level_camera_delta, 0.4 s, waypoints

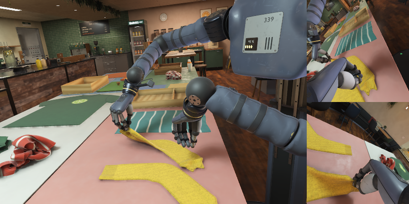R -145 325 775, 0 100 0, -64 0 -77, 0, tips 15 36 124, 21 48 125, 6 49 125, -12 47 122, -27 49 109. L 94 325 598, 1 100 0, 26 -1 -97, 0, tips 13 -43 124, 22 -51 125, 3 -51 125, -12 -51 122, -27 -53 109. Base. Camera 1203, -3 28 96, 100 10 0

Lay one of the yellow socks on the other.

R500500500t505542477i497476487m499489494r500500500l500501500 L498509503500500500525t501522501i501480502m500480500r500483501l499482501 B500500500
